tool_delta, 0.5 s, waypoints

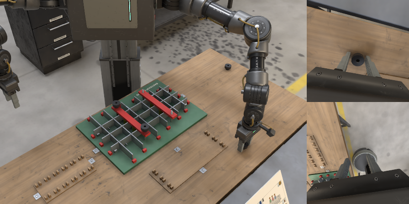R -546 920 1001, 0 100 0, -72 0 69, 50. L 385 1109 940, 0 100 0, -74 0 -67, 45. Base. Camera 1124, 0 68 74, 100 -1 0

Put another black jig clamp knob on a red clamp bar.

R500500500 L500500481500500500456 B500500500
